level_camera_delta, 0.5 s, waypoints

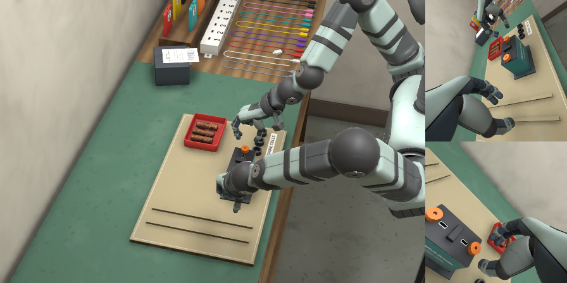R 119 1244 1425, -1 100 0, -93 -1 36, 34, tips 12 16 104, 20 63 105, 6 63 105, -9 34 55. L 72 1238 1179, -1 100 0, 36 1 -93, 34, tips 13 -16 104, 20 -63 105, 5 -63 105, -8 -34 55. Base. Camera 2236, 1 66 75, 100 -2 0

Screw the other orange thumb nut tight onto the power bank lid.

R527496581501426499501t500501500i500500500r500500500 L499500501500500500499t500500500i500500500m500500500r500500499 B500500500
